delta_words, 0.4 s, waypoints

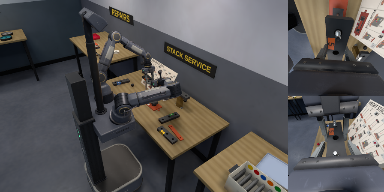R 70 926 1524, -50 42 76, 83 0 55, 76. L 52 926 1552, 14 97 -21, 84 0 55, 54. Base. Camera 1897, 0 58 81, 100 0 0

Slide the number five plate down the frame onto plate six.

R left 2 away 2 tipaway 0 close 31 L up 5 tipaway 0 close 9 B500500500
